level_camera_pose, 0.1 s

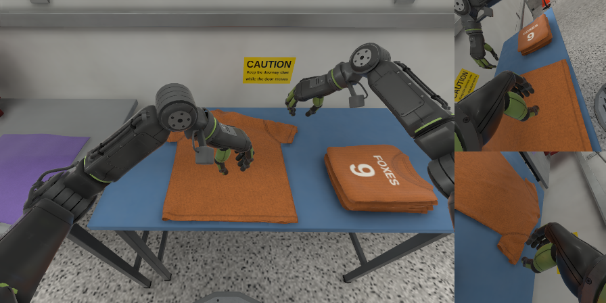R 237 393 538, 7 96 29, -97 1 23, 30, tips 15 25 124, 21 69 125, 4 69 125, -12 70 122, -28 72 109. L 16 400 316, 0 100 0, -94 0 -35, 30, tips 15 -24 125, 21 -69 126, 4 -69 125, -13 -70 122, -27 -72 110. Base. Head 0 47. Camera 1270, 0 73 68, 100 0 0
R559598385507596529403501523030t500500500i500500500m500500500r500500500l500500500 L504600329500600500406500465030t500500500i500500500m500500500r500500500l500500500 B500500500 E500500

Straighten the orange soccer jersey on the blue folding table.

R559599383505597524403498526030m500501500l500499500 Ll499500500 E499500
